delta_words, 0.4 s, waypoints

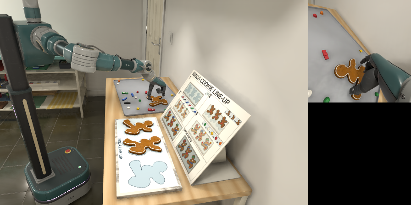R 41 515 1069, 0 100 0, 84 0 54, 60, tips 15 -4 125, 15 97 125, 6 44 74, -10 41 66, -22 39 60. Base. Camera 554, 2 46 89, 100 -5 0

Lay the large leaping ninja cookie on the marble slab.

R right 2 down 20 near 2 ccw 1 close 1t500500500i500500500m500500500r500500499l501500500 B500500500
